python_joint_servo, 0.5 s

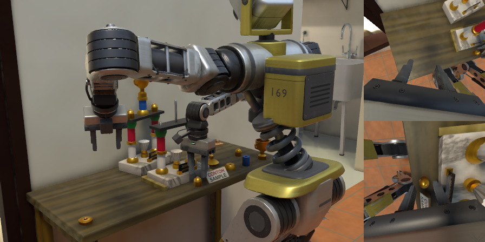R joints 66 12 -100 109 63 -84 1, 285 19 48, 0 0 -100, 99 15 0, 41. L joints 48 109 -62 137 88 -47 3, 318 341 206, 37 -20 -91, -48 -88 0, 54. Torso joints 367. Base. Camera -617 893 532, 72 -65 -24, -67 -74 -1
right.servo_j([1.149, 0.209, -1.750, 1.894, 1.091, -1.465, 0.024])
right.gripper.move(0.041)
left.servo_j([0.843, 1.907, -1.086, 2.395, 1.539, -0.827, 0.061])
left.gripper.move(0.054)
torso.move(0.367)
base.move(0.000, 0.000, 0.000)

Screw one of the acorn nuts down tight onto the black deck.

right.servo_j([1.098, 0.201, -1.791, 1.828, 1.034, -1.409, -0.001])
